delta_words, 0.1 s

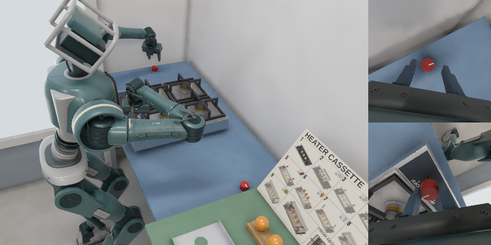R -159 926 1157, -3 98 21, -99 0 -13, 36. L -128 980 1847, 11 91 39, 96 -1 -27, 54. Base. Camera 1066, 3 62 78, 100 -6 0

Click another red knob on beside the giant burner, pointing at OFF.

R left 1 down 1 ccw 1 close 11 L down 2 away 1 tipaway 0 B500500500
